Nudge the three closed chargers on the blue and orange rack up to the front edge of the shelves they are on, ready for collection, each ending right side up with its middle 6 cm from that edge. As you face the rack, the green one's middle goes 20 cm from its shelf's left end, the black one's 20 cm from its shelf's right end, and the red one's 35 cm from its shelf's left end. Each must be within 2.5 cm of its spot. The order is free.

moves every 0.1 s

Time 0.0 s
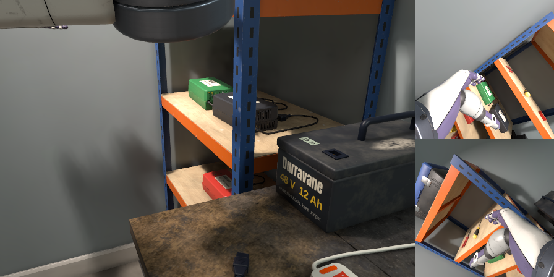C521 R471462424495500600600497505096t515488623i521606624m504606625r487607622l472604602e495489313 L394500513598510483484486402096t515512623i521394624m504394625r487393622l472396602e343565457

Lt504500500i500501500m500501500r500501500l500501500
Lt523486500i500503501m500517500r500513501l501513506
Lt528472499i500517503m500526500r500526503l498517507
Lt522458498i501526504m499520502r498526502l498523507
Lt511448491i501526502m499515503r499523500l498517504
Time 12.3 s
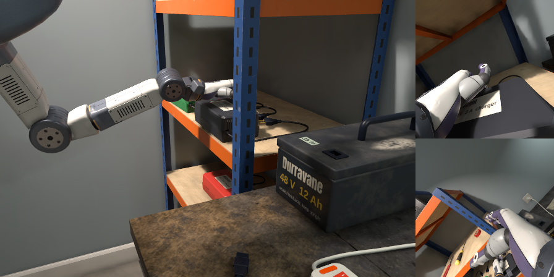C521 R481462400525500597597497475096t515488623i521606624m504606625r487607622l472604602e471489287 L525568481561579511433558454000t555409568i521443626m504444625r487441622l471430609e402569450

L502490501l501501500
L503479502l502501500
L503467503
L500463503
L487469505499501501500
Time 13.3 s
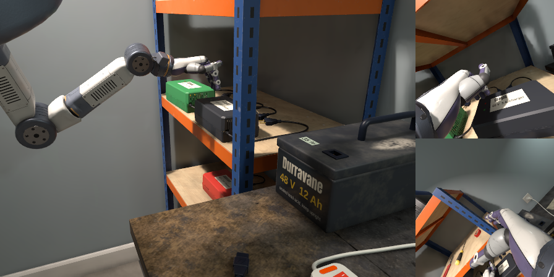C521 R481462400525500597597497475096t515488623i521606624m504606625r487607622l472604602e471489287 L505552485560579510432557454000t555409568i521444625m504444625r487441622l472431609e388570459

L444505508
L445506508
L448505507
L455504506499500501500
L465503505
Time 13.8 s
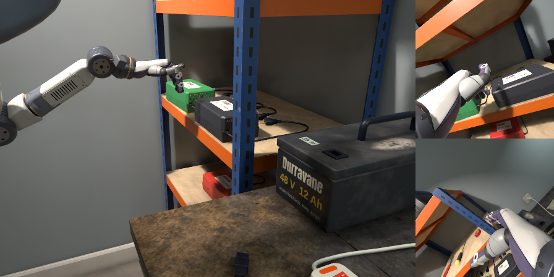C521 R481462400525500597597497475096t515488623i521606624m504606625r487607622l472604602e471489287 L477555489559580510432556454000t555409568i521444625m504444625r487441622l472431609e361568460

L476502504
L489501502
hold
hold
L500501500
R500502500 L500503500
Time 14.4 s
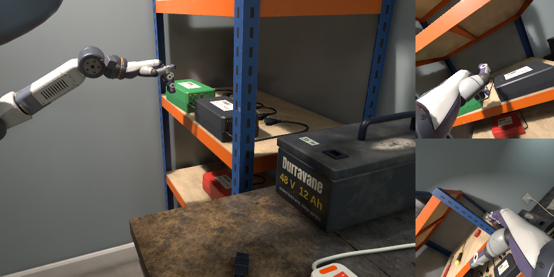C521 R481462400525500597597497475096t515488623i521606624m504606625r487607622l472604602e471489287 L472555490559580509431556454000t555409568i521444625m504444625r487441622l472431609e354566460

R500506500e500506500 L500506500e498505503
R500511500e500511500 L500511500e499510503
R500515500e500515500 L500515500e500516502
R500518500e500519500 L500518500e500519500
R500523500e500523500 L500522500e500522499
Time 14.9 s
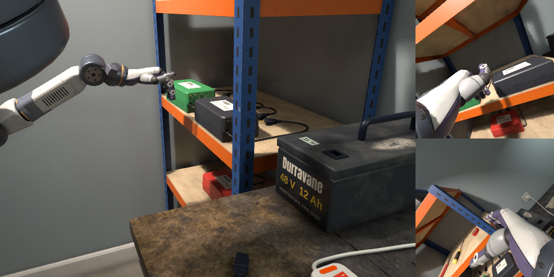C521 R481467400525500597597497475096t515488623i521606624m504606625r487607622l472604602e471495287 L472560490559580509431556454000t555409568i521444625m504444625r487441622l472431609e353572460

R500526500e500525500 L500526500e499523498
R500527500e500526500 L500527500e498523498
R500525500e500524500 L500525500e499522499
R500523500e500523500 L500523500e500522500
R500522500e500522500 L500523500e500522500
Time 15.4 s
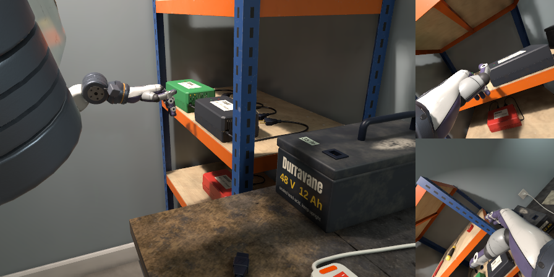C521 R481480400525500597597497475096t515488623i521606624m504606625r487607622l472604602e471507287 L472573490559580509431556454000t555410568i521444625m504444625r487441622l472431609e353583460

R500522500e500522500 L500522500e500522500
R500521500e500521500 L500521500e500522500
R500522500e500522500 L500522500e500522500
R500521500e500521500 L500521500e500522501
R500522500e500522500 L500523500e500522500
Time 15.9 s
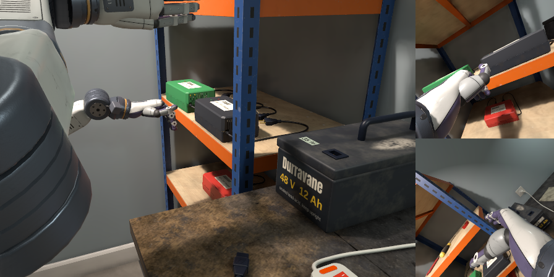C521 R481491400525500597597497475096t515488623i521606624m504606625r487607622l472604602e471518287 L472584490559580509431556454000t555409568i521444625m504444625r487441622l472431609e353594460

R500521500e500522500 L500522500e500522500
R500521500e500522500 L500522500e500522500
R500521500e500521500 L500521500e501522501
R500523500e500522500 L500522500e500523500
R500523500e500522500 L500522500e501523500
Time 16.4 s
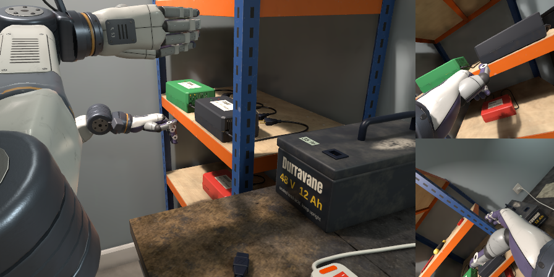C521 R481503400525500597597497475096t515488623i521606624m504606625r487607622l472604602e471529287 L472596490559580509431556454000t555409568i521444625m504444625r487441622l472431609e353605460

R500523500e500523500 L500523500e500523500
R500523500e500524500 L500524500e500523500
R500522500e500523500 L500523500e500523501
R500522500e500522500 L500522500e501523501
R500524500e500523500 L500523500e500523500
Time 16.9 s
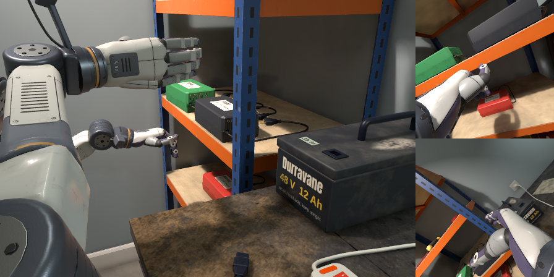C521 R481514400525500597597497475096t515488623i521606624m504606625r487607622l472604602e471541287 L472607490559580509431556454000t555409568i521444625m504444625r487441622l472431609e353617460

R500524500e500524500 L500524500e500523499
R500523500e500523500 L500523500e500523500
R500522500e500523500 L500522500e500523500
R500522500e500523500 L500522500e500522500
R500522500e500522500 L500522500e500522500
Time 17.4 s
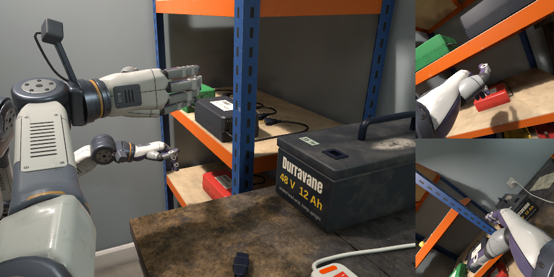C521 R481526400525500597597497475096t515488623i521606624m504606625r487607622l472604602e471553287 L472619490559580509431556454000t555409568i521444625m504444625r487441622l472431609e353629460

R500522500e500521500 L500522500e500522501
R500523500e500522500 L500522500e500523501
R500521500e500522500 L500521500e501523501
R500518500e500520501 L500518500e502522502
R500514500e500516501 L500514500e502519503
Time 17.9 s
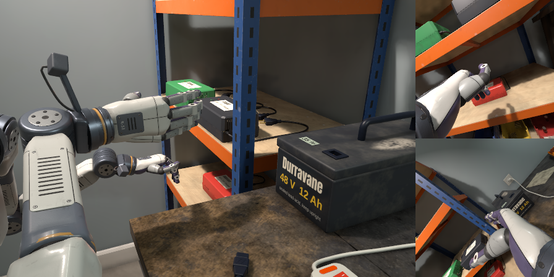C521 R481537400525500597597497475096t515488623i521606624m504606625r487607622l472604602e471564287 L472630490559580509431556454000t555409568i521444625m504444625r487441622l472431609e353640460

R500511500 L500510500e501513502
R500506500 L500506500e500507500
Le500502499
hold
hold
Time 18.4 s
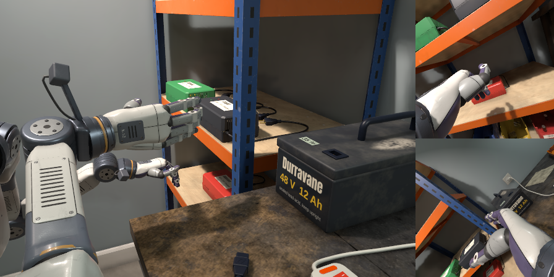C521 R481540400525500597597497475096t515488623i521606624m504606625r487607622l472604602e471566287 L472633490559580509431556454000t555409568i521444625m504444625r487441622l472431609e353644461

L508502506
L517503513
L526505520501500499500
L532506524
L538507528501499498500
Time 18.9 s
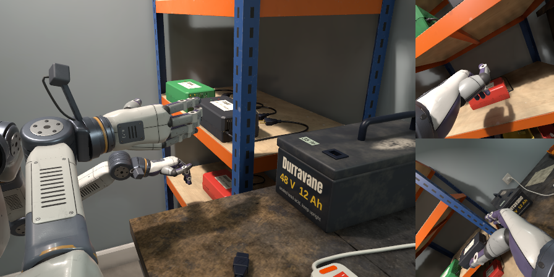C521 R481540400525500597597497475096t515488623i521606624m504606625r487607622l472604602e471567287 L483635498560580510432557454000t555409568i521444625m504444625r487441622l472431609e362643466

L542507531
L544508534501499498500
L546508536
L547509536501499499500
L547508536501499499500
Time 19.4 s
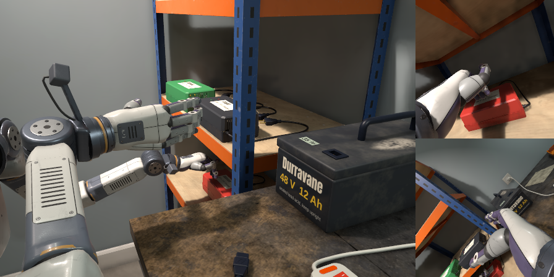C521 R481540400525500597597497475096t515488623i521606624m504606625r487607622l472604602e471567287 L506639515561578512434559454000t555409568i521444625m504444625r487441622l472431609e382639475

L546508534501499498500
L544508533
L541507530
L536506527
L529505522
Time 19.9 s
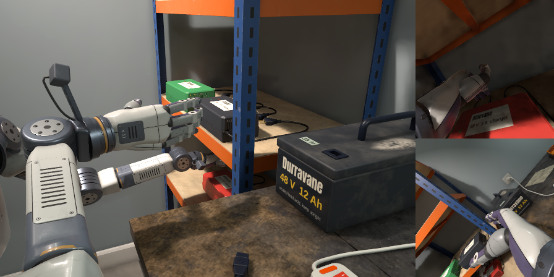C521 R481540400525500597597497475096t515488623i521606624m504606625r487607622l472604602e471567287 L527642530562577512435560454000t555409568i521444625m504444625r487441622l472431609e403628482

L523504517
L513502510
hold
hold
hold
hold
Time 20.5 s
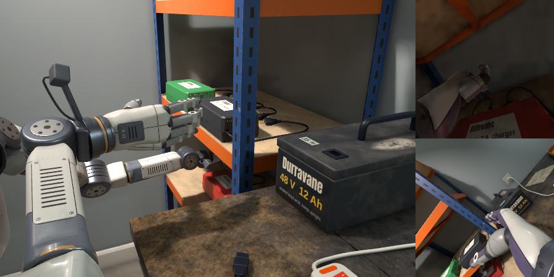C521 R481540400525500597597497475096t515488623i521606624m504606625r487607622l472604602e471567287 L531643534562577513435560454000t555409568i521444625m504444625r487441622l472431609e410623484

L500510500
L500520501500499500500
L500529501
L499530499
L493523496
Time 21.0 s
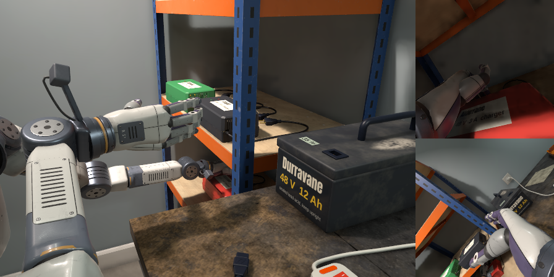C521 R481540400525500597597497475096t515488623i521606624m504606625r487607622l472604602e471567287 L531652534562577513435560453000t555410568i521444625m504444625r487441622l472431609e411623483

L486514490
L480506483500501501500
L477502477i500501500l499501500
L475502474499501501500i500503500l500503499
L475502473i499505499l500504498
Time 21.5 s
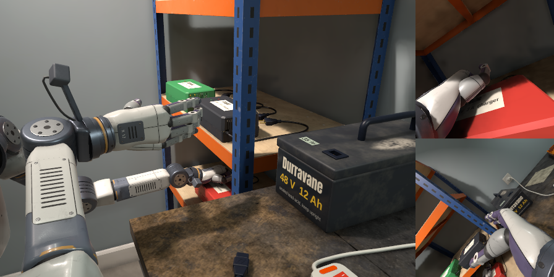C521 R481540400525500597597497475096t515488623i521606624m504606625r487607622l472604602e471567287 L520656524562578512434559454000t555409568i521444626m504444625r487441622l472432609e400634477

L476501475499501501500i499505499
L478500477l500501500
L483500481l499498501
L488500487i501500499l500497501
L496494494i501497499
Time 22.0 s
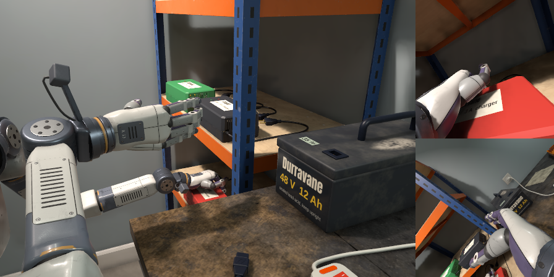C521 R481540400525500597597497475096t515488623i521606624m504606625r487607622l472604602e471567287 L512656515561578511433559454000t555409568i521447625m504444625r487441622l472432609e389641470

L502485499i502495500l501499501
L505470501500501500500i501495501
L505460502i500499501
L500457500
L496463498i499502500
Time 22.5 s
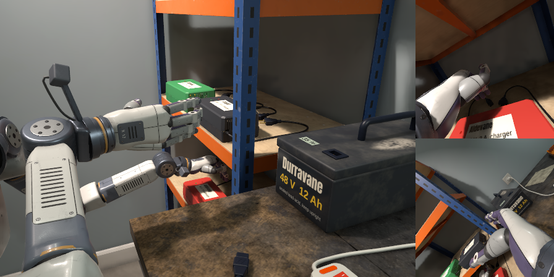C521 R481540400525500597597497475096t515488623i521606624m504606625r487607622l472604602e471567287 L513642515561578510433558454000t555409568i522443625m504444625r487441622l472432610e392639473

L495476498
hold
hold
hold
hold
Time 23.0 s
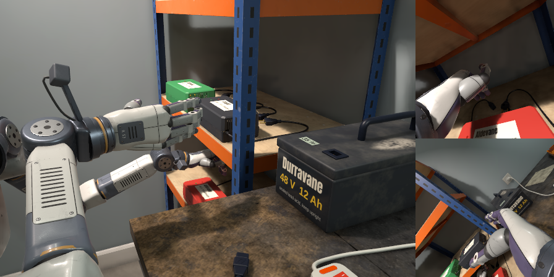C521 R481540400525500597597497475096t515488623i521606624m504606625r487607622l472604602e471567287 L512635515561578510433558454000t555410568i521444625m504444625r487441622l472432610e391638474

L492500496t510510511i500483500m500483500r500487500l500494500
L481500492t512528528i500471500m500475500r498474500l501484500
L467499486500500501500t499553545i500462500m500464500r501466500l500475497
L457498482t464581546i500466499m500463500r501471501l501476495
L451499478t450572529r502479499l500483494
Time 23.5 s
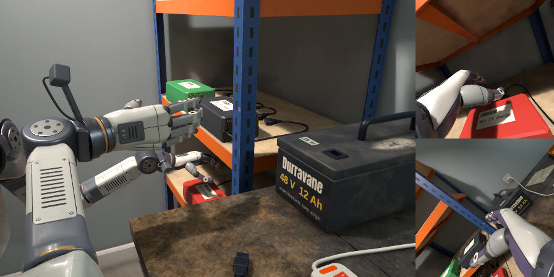C521 R481540400525500597597497475096t515488623i521606624m504606625r487607622l472604602e471567287 L498635509561579511433558455062t548477623i521399626m504401626r487403623l472404606e380641472

L448499477499500501500t459550508i500490498m500487499r500487499l500489495
L447499477t478523497r500492499
L448499478499501501500
L451499479
L457499481
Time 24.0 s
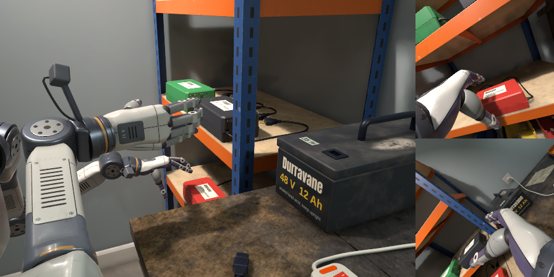C521 R481540400525500597597497475096t515488623i521606624m504606625r487607622l472604602e471567287 L472634498560579510432557454096t515512623i521396625m504394625r487393622l472396602e355643464

L467499485499500501500l500499500
L477500490
L488500495
hold
hold
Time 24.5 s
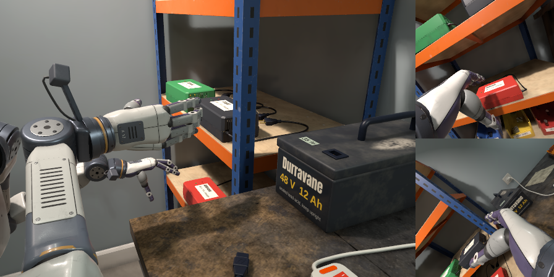C521 R481540400525500597597497475096t515488623i521606624m504606625r487607622l472604602e471567287 L464634494559580509431556454096t515512623i521396625m504394625r488393622l472397603e345641459

hold
hold
hold
hold
hold
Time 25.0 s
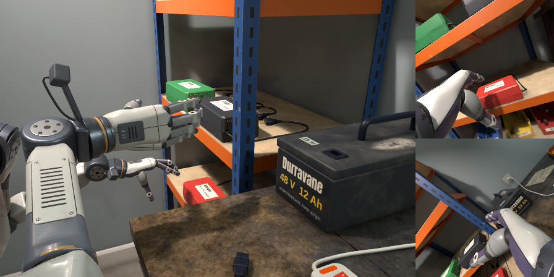C521 R481540400525500597597497475096t515488623i521606624m504606625r487607622l472604602e471567287 L464634494559580509431556454096t515512623i521396625m504394625r487393622l472397603e345641459

hold
hold
hold
hold
hold
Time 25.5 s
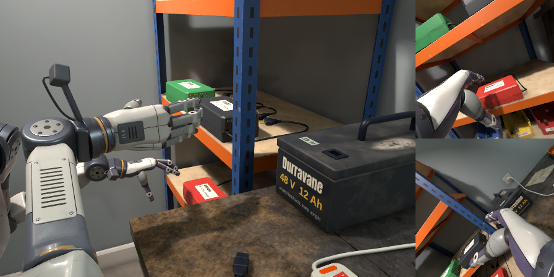C521 R481540400525500597597497475096t515488623i521606624m504606625r487607622l472604602e471567287 L464634494559580509431556454096t515512623i521396625m504394625r487393622l472397603e345641459

done
